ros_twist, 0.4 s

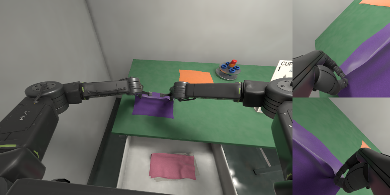R 570 -102 912, -1 0 -100, 100 -2 -1, 0, tips 13 33 103, 14 46 104, 6 38 52, -8 36 47, -18 35 43. L 575 81 911, -1 0 -100, -100 2 1, 0, tips 13 -35 102, 14 -47 104, 5 -38 52, -8 -36 47, -18 -35 43. Base. Head 5 50. Camera 132 7 1441, 64 6 -77, 9 -100 0

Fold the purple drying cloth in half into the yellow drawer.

right_twist: {linear: {x: 0.001, y: -0.001, z: 0.088}, angular: {x: 0.00, y: 0.00, z: 0.00}}
right_gripper: {position: 0.000}
right_thumb: {thumb_x: 0.000, thumb_y: 0.000, thumb_z: 0.000}
right_index: {index_x: 0.000, index_y: -0.003, index_z: 0.000}
right_middle: {middle_x: 0.000, middle_y: 0.000, middle_z: 0.000}
right_ring: {ring_x: 0.000, ring_y: 0.000, ring_z: 0.000}
right_little: {little_x: 0.000, little_y: 0.000, little_z: 0.000}
left_twist: {linear: {x: 0.000, y: 0.000, z: 0.088}, angular: {x: 0.00, y: -0.02, z: 0.03}}
left_gripper: {position: 0.000}
left_thumb: {thumb_x: 0.000, thumb_y: 0.000, thumb_z: 0.000}
left_index: {index_x: 0.000, index_y: 0.000, index_z: 0.000}
left_middle: {middle_x: 0.000, middle_y: 0.000, middle_z: 0.000}
left_ring: {ring_x: 0.000, ring_y: 0.000, ring_z: 0.000}
left_little: {little_x: 0.000, little_y: 0.000, little_z: 0.000}
cmd_vel: {linear: {x: 0.000, y: 0.000}, angular: {z: 0.000}}
head: {pan: 0.00, tilt: 0.00}
